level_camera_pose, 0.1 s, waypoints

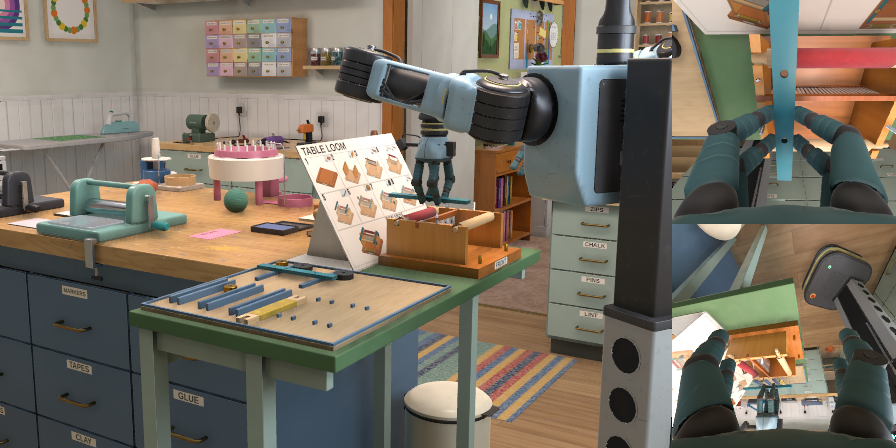R 494 246 2011, -34 88 -34, 71 0 -71, 112, tips 19 -66 131, 19 66 131, -19 66 131, -19 -66 131. L 210 280 1803, 0 100 -1, 56 1 83, 12, tips 18 15 129, 19 -14 131, -19 -14 131, -19 15 130. Base. Camera 435, 0 18 98, 100 0 0
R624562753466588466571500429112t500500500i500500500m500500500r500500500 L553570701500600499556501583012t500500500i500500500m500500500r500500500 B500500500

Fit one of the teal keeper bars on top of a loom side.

L568569720500600500555500584000t501465475i500548454m500548454r500453456
